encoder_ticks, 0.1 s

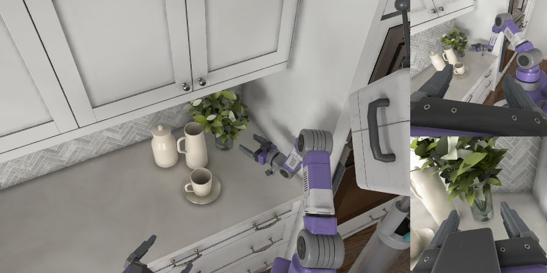R joints 68 38 -2 107 -46 -69 7, 372 -652 145, 89 -45 -10, -46 -89 0, 81. L joints 9 8 11 84 47 95 71, 377 85 537, -13 -92 -36, -94 23 -25, 94. Torso joints 335. Camera 151 367 1304, 26 -63 -73, -94 -35 -4
2827,2482,2025,3270,1523,1262,2133,81,2154,2135,2168,3009,2582,3130,2856,94,335

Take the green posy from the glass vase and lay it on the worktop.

2808,2503,2032,3230,1541,1288,2133,81,2154,2135,2168,3009,2582,3130,2856,94,335
